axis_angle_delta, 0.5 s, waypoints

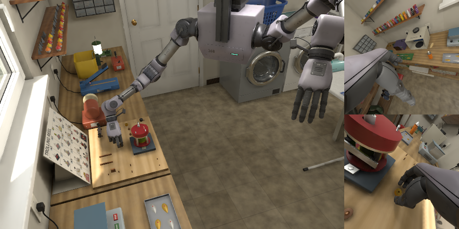R 457 -482 46, 0 0 -100, 71 71 0, 33, tips 15 23 124, 23 71 125, 5 71 125, -11 40 66, -27 38 59. L 592 425 635, 0 0 -100, -100 0 0, 96, tips 15 12 123, 26 -105 124, 5 -106 125, -16 -106 122, -40 -102 103. Base. Camera 1357 447 1127, -69 -42 -59, -48 88 -7

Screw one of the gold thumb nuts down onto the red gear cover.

right position: 0.0 0.1 -1.3; gripper: 3.2; thumb: 0.0 0.2 0.0; index: 0.0 -0.1 0.0; middle: 0.0 -0.1 0.0; ring: 0.0 0.0 0.1; little: 0.0 0.0 0.1
left position: 0.0 0.0 0.0
base: 0.0 0.0 0.0
